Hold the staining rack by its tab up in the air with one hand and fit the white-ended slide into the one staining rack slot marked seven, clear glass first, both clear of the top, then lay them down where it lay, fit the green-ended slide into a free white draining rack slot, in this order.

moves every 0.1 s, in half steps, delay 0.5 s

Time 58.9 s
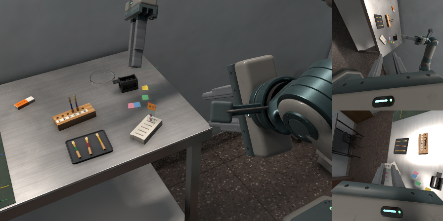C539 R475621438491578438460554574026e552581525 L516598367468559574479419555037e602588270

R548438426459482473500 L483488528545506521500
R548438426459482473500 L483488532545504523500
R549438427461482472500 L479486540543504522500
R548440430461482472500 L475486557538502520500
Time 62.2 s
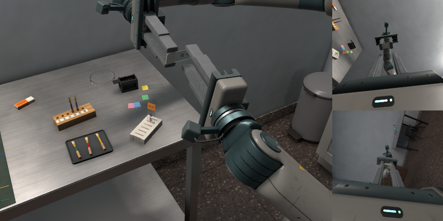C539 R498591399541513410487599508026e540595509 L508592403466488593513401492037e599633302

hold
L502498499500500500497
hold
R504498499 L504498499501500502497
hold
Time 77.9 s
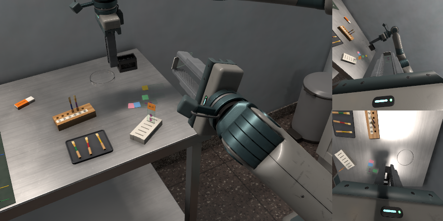C539 R453642479499600500464499593017e535587503 L503596402462511592527406522025e594620296

R581492372508546499500e475472458 L507516508453486522500
R581492372508546499500e473458453 L507514508453486522500
R582492374509546501500e469456441 L507514506453486522500e485460512
R581492377509544501500e468450435 L507512506453488522500e477442524
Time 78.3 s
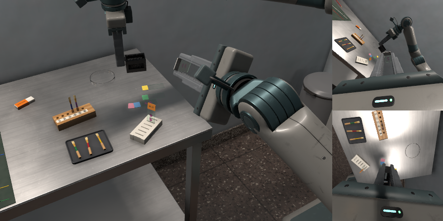C539 R462634463499600506484494598017e534585502 L504599403454528584535419546025e592608290

R577492384509542501500e469452431 L507512506455488522500
R566492399506536500500e471452432 L503514507453488522500
R554492419504530500500e477462440 L497518510455486522500
R536494448502520499500e487472462 L482528520460488520500
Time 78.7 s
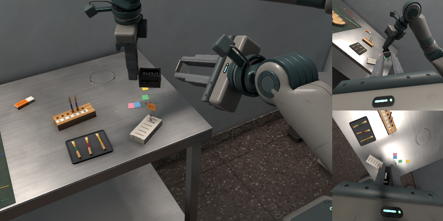C539 R472633446500599511505489599017e531583497 L504601405445540574539435565025e590597290

R521496472e491486476 L467540526469490514500
L463544527
L470540522
L484530513
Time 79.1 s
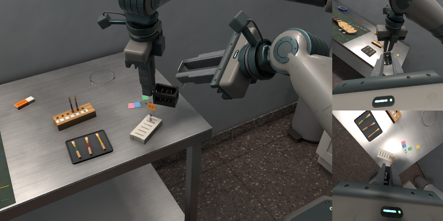C539 R485632425502599516530484594017e526575487 L505604406434550557541461582025e586589294

hold
hold
hold
hold
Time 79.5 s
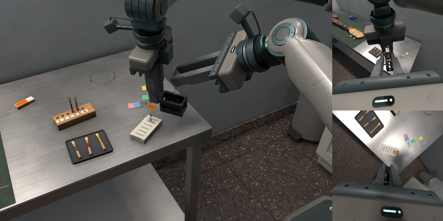C539 R489631419504598517538483591017e525571483 L500609409427553543539481590025e582586303

hold
hold
hold
hold
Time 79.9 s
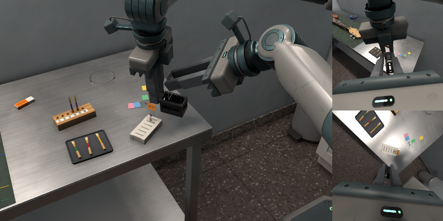C539 R489631418504598517538483591017e525571483 L498613411427553542539482590025e582588305

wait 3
L504500500498500501500
hold
L503502503496498501500
L503502503
L503504503
L503506503
L505508502
L505510502
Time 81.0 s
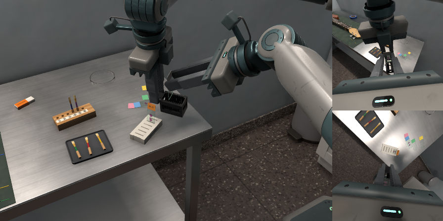C539 R489631419504598517538483591017e525571483 L498614411426553542539483591025e581588306

L505514502
L503522503
L504528505
L504532505
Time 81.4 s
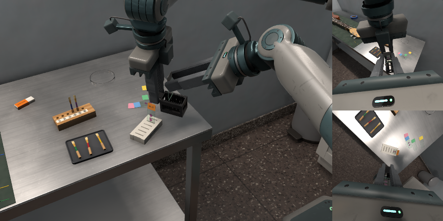C539 R489631419504598517538483591017e525571483 L498615412426554541538484591025e581588307

L504532505
L504530505
L503522503
hold
